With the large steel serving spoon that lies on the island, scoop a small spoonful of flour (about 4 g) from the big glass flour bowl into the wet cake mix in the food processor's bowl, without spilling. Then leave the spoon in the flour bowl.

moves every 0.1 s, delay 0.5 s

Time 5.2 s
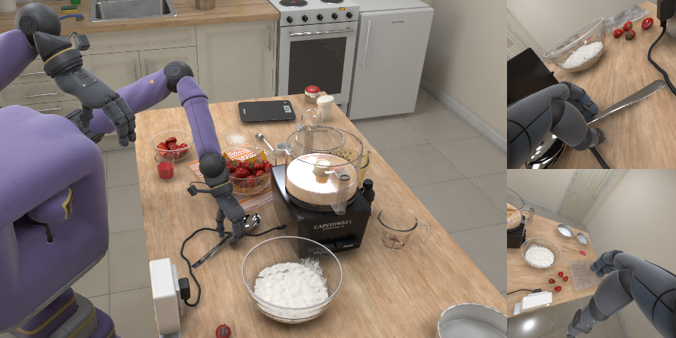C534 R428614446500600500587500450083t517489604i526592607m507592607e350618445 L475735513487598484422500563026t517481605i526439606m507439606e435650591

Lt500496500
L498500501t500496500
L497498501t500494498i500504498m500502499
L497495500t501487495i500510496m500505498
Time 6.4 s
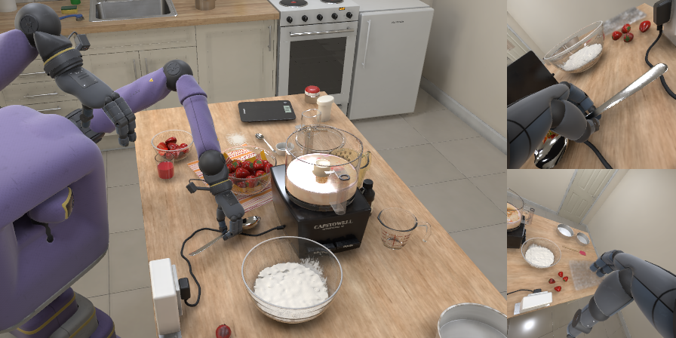C534 R428614446500600500587500450083t517489604i526592607m507592607e350617445 L474733514487598484424500565000t517464603i526454605m507454605e434649593

L474499512500515500500
L475498514500515500500
L475498515500516500500
L476499516500516500500
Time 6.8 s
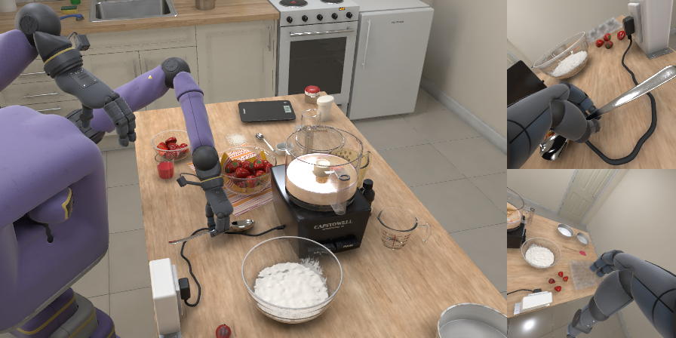C534 R428614446500600500587500450083t517489604i526592607m507592607e351618446 L464732516484598487435500576000t517466604i526453606m507453606e431650599

L477499517500516500500t500501501i500500501m500499501
L477498517500517500500
L478498517500518500500
L479498517500518500500m500501500
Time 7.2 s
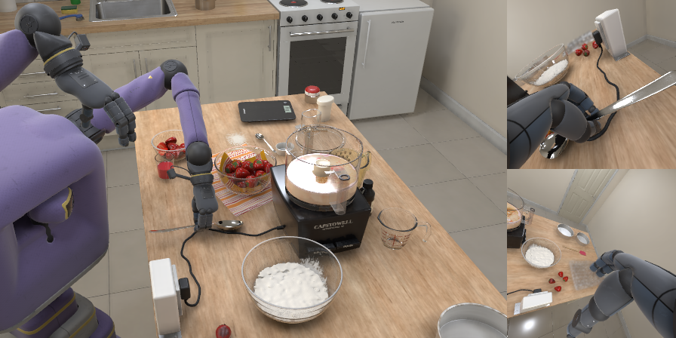C534 R428614446500600500587500450083t517489604i526592607m507592607e351618446 L454732521482598490452500588000t517468605i526453606m507453606e427657610

L481498517500518500500i500498500m500498500
L483499515500518500500t500499500i500501500m500501500
L485499512501518500500i500498500m500498500
L488499509501518500500i500502500m500502500
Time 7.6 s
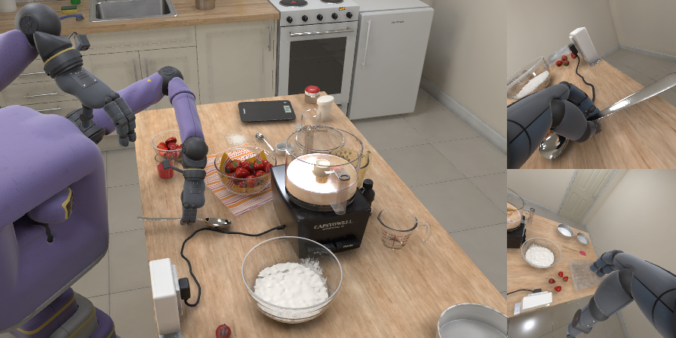C534 R428614446500600500587500450083t517489604i526592607m507592607e351618446 L444732529480598495475500597001t517469605i526453606m507453606e422666620

L490498508500519500500
L490498507500519500500
L490499505500519500500
L491499503501519500500
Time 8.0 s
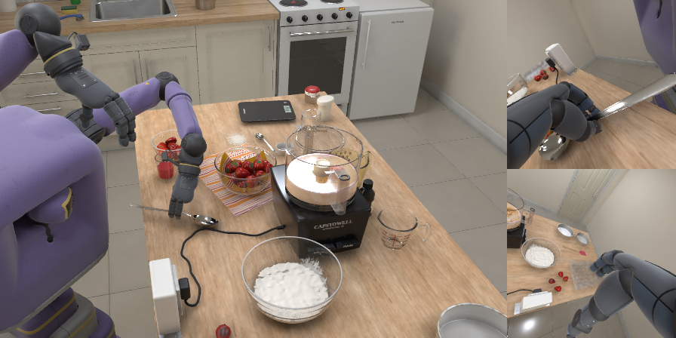C534 R428614446500600500587500450083t517489604i526592607m507592607e351618446 L436732536480598500502501600002t517469606i526452607m507452607e418673625

L492498501501518500500
L493498499500518500500
L493499497500519500500
L494498496500519500500
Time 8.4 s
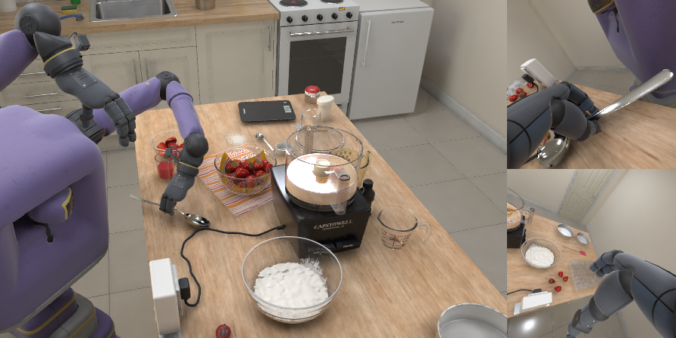C534 R428614446500600500587500450083t517489604i526592607m507592607e351618446 L431732540481598506531500595001t516469606i526453607m507453607e420671623

L495498494500518500500
L496498492500518500500
L498499490500519500500
L501499487500519499500
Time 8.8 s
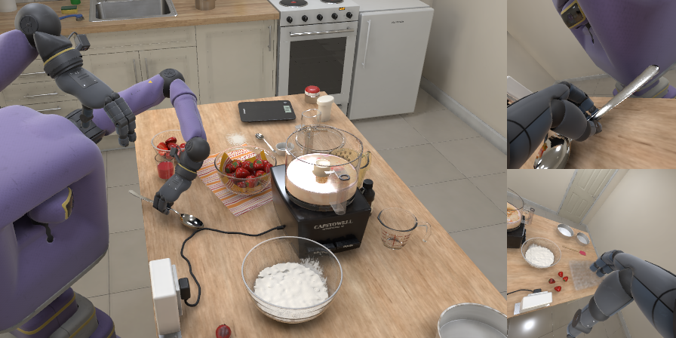C534 R428614446500600500587500450083t517489604i526592607m507592607e351618446 L428732541483598512556500583001t517469606i526453607m507453607e425666617

L502499486500517499500
L501501488501514500500
L500503490500511500500
L500504494500507500500
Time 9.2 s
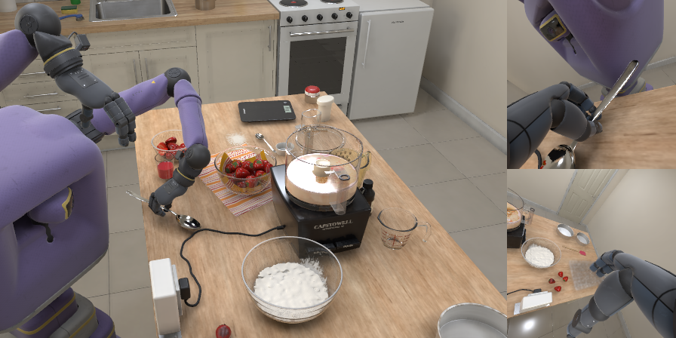C534 R428614446500600500587500450083t517489604i526592607m507592607e351618446 L426732538487598516577500563002t517470606i526453607m507453607e431662607

L499505498500503500500
L499504499
L499502499
hold
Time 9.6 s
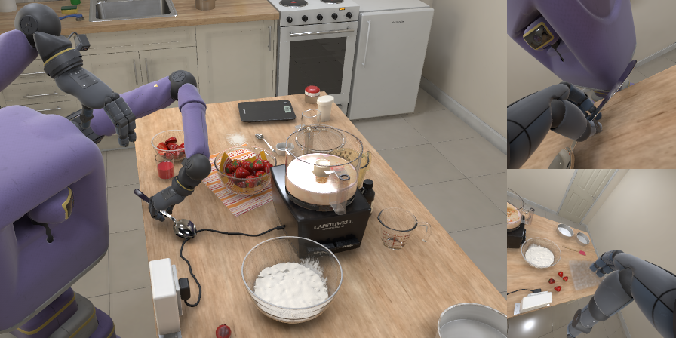C534 R428614445500600500587500450083t517489604i526592607m507592607e351618446 L428733533491598519591500541001t517469606i526453607m507453607e437659594

hold
hold
Rt500511501i500488500m500488500
Lt499500500
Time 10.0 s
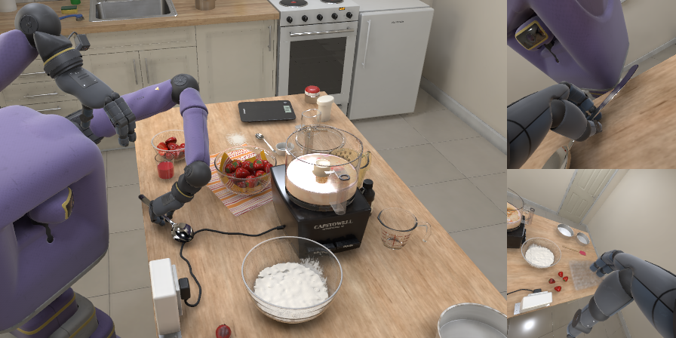C534 R428614446500600500587500450083t517489604i526592607m507592607e351618446 L428735531493598519594500535001t517469606i526453607m507453607e439659590

Rt500514501i500489500m500489500 Lt500502500i500498500m500498500
Rt500512500i500489500m500489500 Lt500505500i500495500m500495500
Rt500512500i500488500m500488500 Lt500511500i500487500m500489500
Rt500512500i500488500m500488500 Lt500516499i500479499m500482499
Rt500510500i500489500m500489500 Lt500512499i500481499m500482499
